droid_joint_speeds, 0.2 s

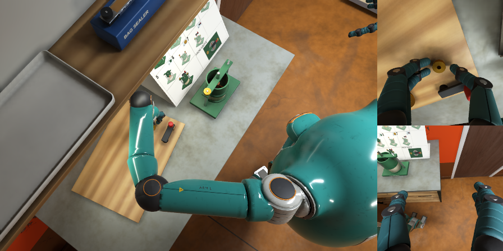R joints 4 73 68 136 104 -98 110, 320 -375 312, 66 25 -71, 35 -94 0, 126, tips 0 -75 146, 12 74 147, -12 74 147. L joints 84 76 -77 88 -86 78 -62, 514 376 32, -2 1 -100, -3 -100 -1, 38, tips 0 28 146, 12 -27 146, -12 -27 147. Torso joints 455. Base. Camera 159 435 1048, 25 -17 -95, -58 -81 -1

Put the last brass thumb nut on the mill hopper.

[0.00, 0.00, -0.01, 0.00, 0.00, 0.00, 0.00, 0.00, 0.000, 0.000, 0.000, 0.000, 0.000, 0.000, 0.000, 0.000, 0.000, -0.04, -0.03, -0.01, -0.03, -0.02, -0.04, -0.01, 0.70, 0.000, 0.000, 0.000, 0.000, 0.000, 0.000, 0.000, 0.000, 0.000, 0.000, 0.000, 0.000, 0.00]
